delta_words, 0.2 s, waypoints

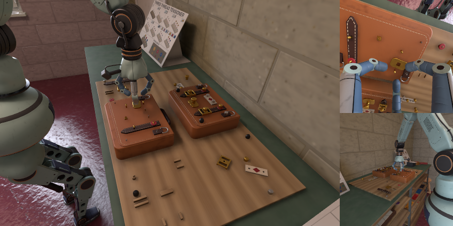R -107 397 575, 0 100 0, -13 0 99, 42, tips 0 -29 132, 25 15 133, -25 14 132. Base. Camera 503, 2 63 78, 100 -3 0

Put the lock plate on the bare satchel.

R down 11 away 3 ccw 10 open 1t500500500i501500500m499501500 B500500500
